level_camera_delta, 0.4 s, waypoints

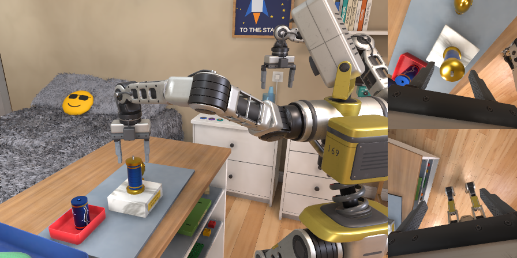R 345 242 1222, 0 100 0, 98 0 21, 110. L -188 394 836, 0 100 0, 100 0 5, 72. Base. Camera 568, 0 34 94, 100 0 0

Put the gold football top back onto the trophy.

R500500500 L500495502500500500499 B500500500
